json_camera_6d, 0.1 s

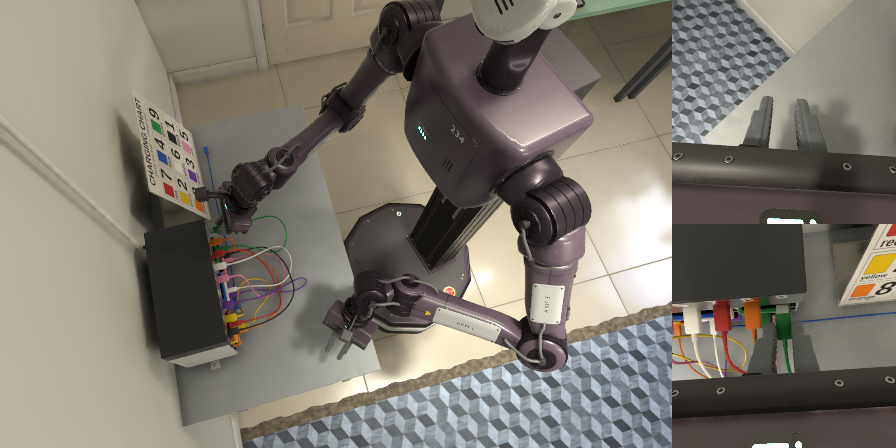R -271 5 1116, -49 43 76, -27 -90 34, 14. L -1 296 1104, -35 75 56, -84 -51 17, 21. Base. Camera 1255, 4 -37 -93
{"right": {"position": [-0.271, 0.005, 1.116], "rotation": [-0.832, 0.039, -0.553, -0.268, -0.902, 0.340], "gripper": 0.014}, "left": {"position": [-0.001, 0.296, 1.104], "rotation": [-0.413, 0.409, -0.814, -0.841, -0.515, 0.168], "gripper": 0.021}, "base": [0.000, 0.000, 0.000]}

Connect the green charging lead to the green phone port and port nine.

{"right": {"position": [-0.277, 0.005, 1.117], "rotation": [-0.832, 0.042, -0.553, -0.274, -0.898, 0.345], "gripper": 0.000}, "left": {"position": [-0.001, 0.296, 1.104], "rotation": [-0.413, 0.410, -0.813, -0.841, -0.515, 0.168], "gripper": 0.021}, "base": [0.000, 0.000, 0.000]}
